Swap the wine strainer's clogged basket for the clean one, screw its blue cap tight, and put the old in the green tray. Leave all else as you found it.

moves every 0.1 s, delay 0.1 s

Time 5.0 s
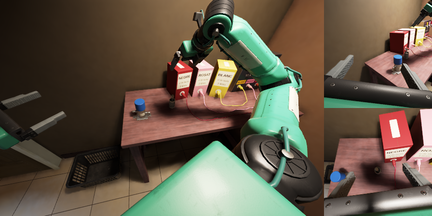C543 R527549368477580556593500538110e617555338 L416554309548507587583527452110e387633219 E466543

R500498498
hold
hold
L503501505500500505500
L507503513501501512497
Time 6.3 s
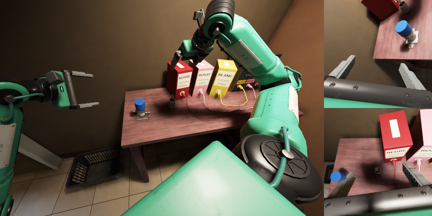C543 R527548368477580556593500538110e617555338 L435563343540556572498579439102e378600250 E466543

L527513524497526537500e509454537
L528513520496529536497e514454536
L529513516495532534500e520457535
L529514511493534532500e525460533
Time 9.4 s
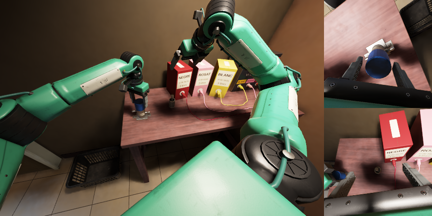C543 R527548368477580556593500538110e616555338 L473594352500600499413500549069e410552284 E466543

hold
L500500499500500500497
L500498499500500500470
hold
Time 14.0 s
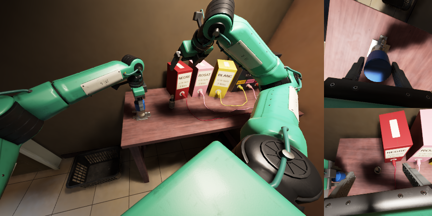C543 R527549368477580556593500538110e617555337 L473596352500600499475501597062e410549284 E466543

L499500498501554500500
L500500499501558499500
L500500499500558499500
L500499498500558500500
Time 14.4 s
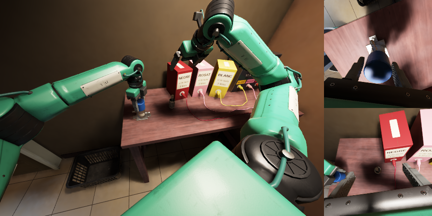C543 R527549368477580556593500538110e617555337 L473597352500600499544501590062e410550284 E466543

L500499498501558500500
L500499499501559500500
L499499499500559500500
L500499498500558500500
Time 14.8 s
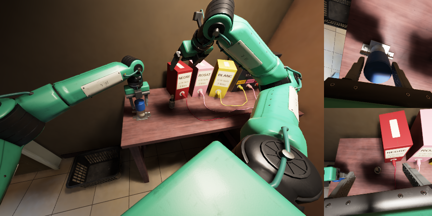C543 R527549368477580556593500538110e617555337 L473597352499600499599501511062e410550284 E466543

L500499498500558499500
L499499499500558499500e503506502
L499499499500558499500
L500499499501559500500
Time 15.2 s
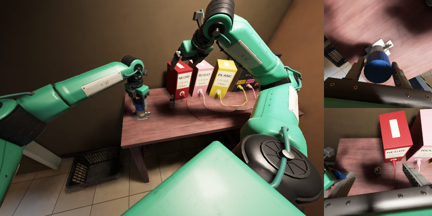C543 R527548368477580556593500538110e616555338 L473596352500600499579500438062e410551284 E466543

L500498498501559500500
L500499498500558500500
L500499498500558499500
L500499499500558499500
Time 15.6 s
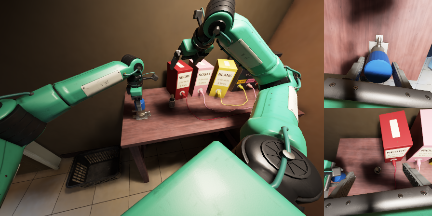C543 R527548367477580556593500538110e616555338 L473596352499600499490499401062e410551284 E466543

L499499499500556500500
L500499498500547500500
L500499498500535500485
hold
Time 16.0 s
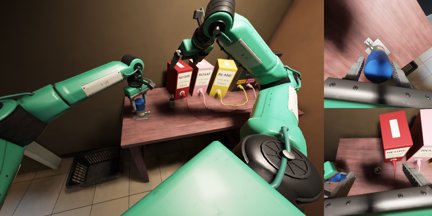C543 R527548368477580556593500538110e616555338 L473596352499600499428499431062e410551284 E466543

L500499499500499500500
L500499499500482500500
L500499499500468500500
L500499499500456500500
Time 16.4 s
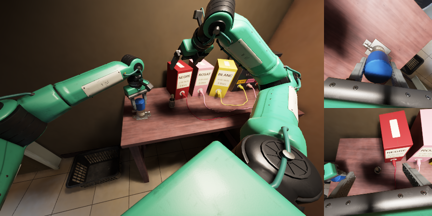C543 R527548368477580556593500538110e616555338 L473596352499600499430499428052e410551285 E466543

L500499499500446500500
L500499499500442500500
L500499499500442501500e501503500
L500499499500442501500
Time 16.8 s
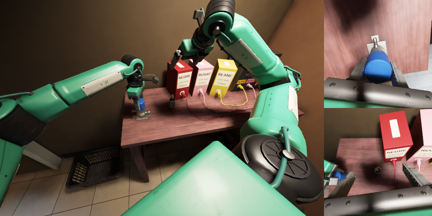C543 R527548368477580556593500538110e616555338 L473596352500600499493499400052e410551284 E466543

L500499499500442501500
L500499499499441501500
L500499499499441501500
L500499499499442501500
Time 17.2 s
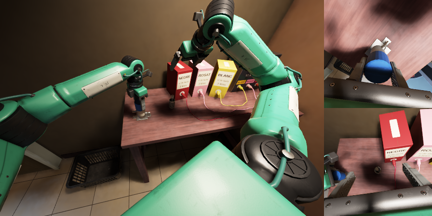C543 R527549368477580556593500538110e617555337 L473597353500600500581500441052e410552285 E466543

L500499499499442500500
L500499499499442500500
L500499499499441500500
L500499499499441500500
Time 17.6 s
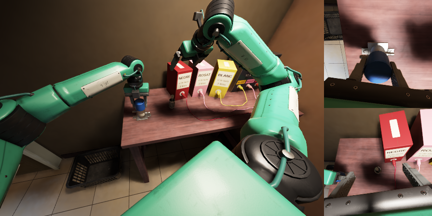C543 R527549368477580556593500538110e617555337 L473597353500600500597500526052e410551284 E466543

L500499499499442500500
L500498499499442500500
L500498499499441500500
L500497499499441500500
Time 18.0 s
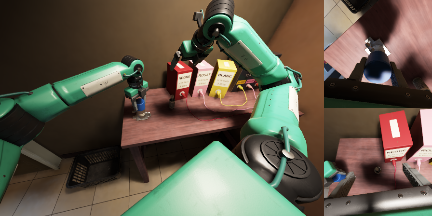C543 R527549368477580556593500538110e617555337 L473597353499600500540500591052e410549284 E466543

L500497499499444500500
L500496499499453500500
L500496499499465499500
L500496499499481499500
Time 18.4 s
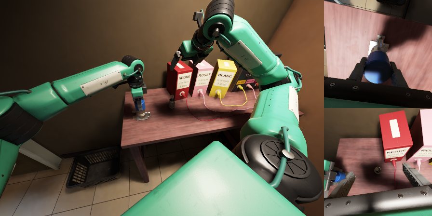C543 R527549368477580556593500538110e617555337 L473597352499600500471500596052e410548284 E466543

L500496499499493499500
hold
hold
L500496499499504499510
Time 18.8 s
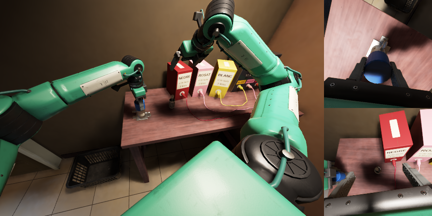C543 R527549368477580556593500538110e617555337 L473597352499600500454500589052e410548284 E466543

L500497499499509499500
L500498499499519499500
L500500498500531500500
L499501498500544500500
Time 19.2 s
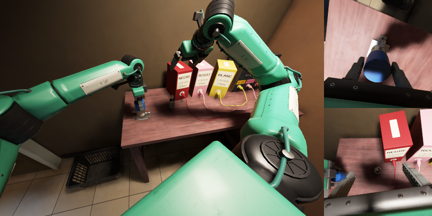C543 R527549368477580556593500538110e617555337 L473596353500600499475501597062e410548284 E466543

L499501498500554500500
L500500499500558499500
L500499499500558499500
L500499498501558500500
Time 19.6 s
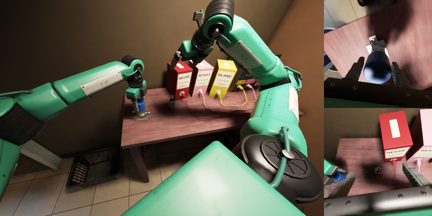C543 R527549368477580556593500538110e617555337 L473597353500600499553501585062e410550284 E466543

L500499498501559500500e503506502
L500498499500559500500
L500499499500558499500
L500498498501558499500
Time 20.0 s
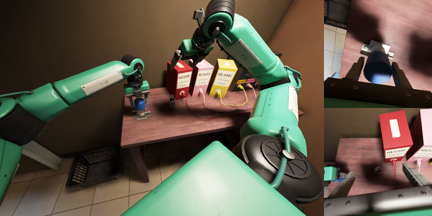C543 R527548367477580556593500538110e616555338 L473596352499600499597501522062e410550284 E466543

L499499498501558500500
L499499499500558500500
L500499499500559500500
L500499498500559499500
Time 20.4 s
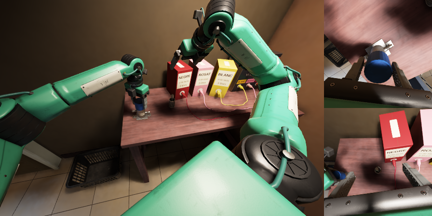C543 R527548368477580556593500538110e616555338 L473596353499600499579500438062e410550284 E466543

L500499498500558499500
L499499499500558500500
L500499499501558500500
L500499498500558499500
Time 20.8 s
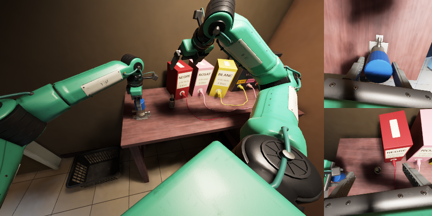C543 R527548368477580556593500538110e616555338 L473596353499600499490499401062e410551284 E466543

L500499498500557499500
L500499499500547500500
L500499499500534500485
hold
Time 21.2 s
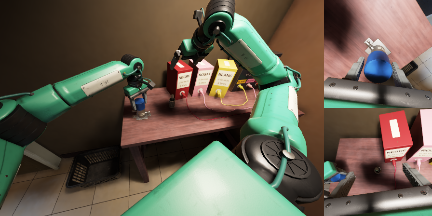C543 R527548368477580556593500538110e616555338 L473596352499600499424499436058e410551284 E466543

L500499499501499500500
L500499499500483500500
L500499499500469500500
L500499499501455500500
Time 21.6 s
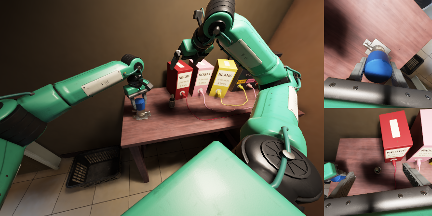C543 R527548368477580556593500538110e616555338 L473596352499600499430499429052e410551285 E466543

L500499499500446500500
L500499499500442500500
L500499499500442501500e501503500
L500499499500442501500
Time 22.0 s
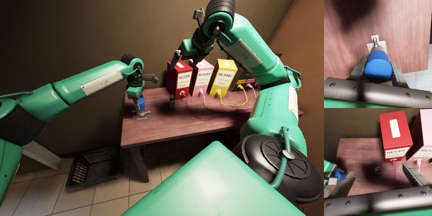C543 R527548368477580556593500538110e616555338 L473596352500600499493499400052e410550284 E466543

L500499499500441501500
L500499499500441501500
L500499499499442501500
L500499499499442501500
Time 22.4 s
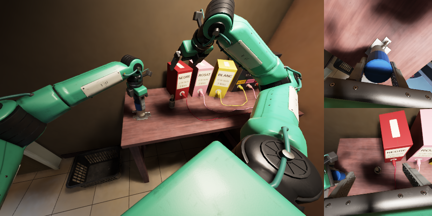C543 R527549368477580556593500538110e617555338 L473596352500600500581500441052e410551284 E466543

L500499499499442501500
L500499499499441500500
L500499499499441500500
L500499499499442500500
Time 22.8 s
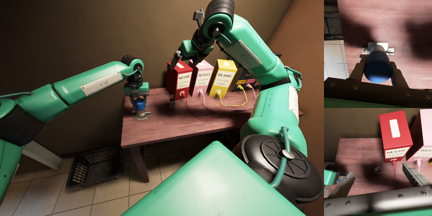C543 R527549368477580556593500538110e617555338 L473596352500600500597500526052e410550284 E466543

L500499499499442500500
L499499499499441500500
L499498499499441500500
L499498499499442500500
